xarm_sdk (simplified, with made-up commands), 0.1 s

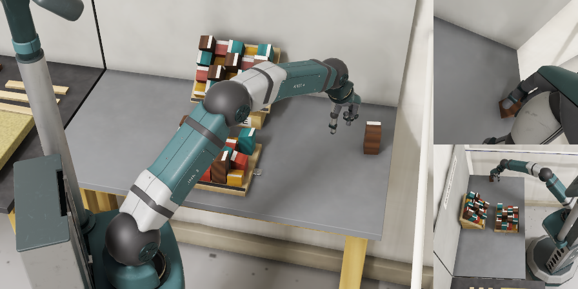R 674 337 114, -14 -6 -99, 88 44 -15, 32, tips 15 15 124, 15 79 126, 7 44 74. Base. Camera 52 -913 1270, 16 73 -66, 97 -25 -4
arm.set_servo_cartesian([674.2, 336.6, 114.4, -171.1, -0.5, 116.4])
arm.set_gripper_position(282)
arm.move_thumb(14.9, 14.7, 124.2)
arm.move_index(15.1, 79.5, 125.6)
arm.move_middle(6.6, 43.6, 74.3)
base.move(0.0, 0.0, 0.0)

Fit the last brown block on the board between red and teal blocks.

arm.set_servo_cartesian([710.1, 336.4, 115.3, -177.5, 10.7, 131.9])
arm.set_gripper_position(284)
arm.move_thumb(14.8, 14.8, 124.2)
arm.move_index(15.2, 79.9, 125.6)
arm.move_middle(6.6, 43.6, 74.4)
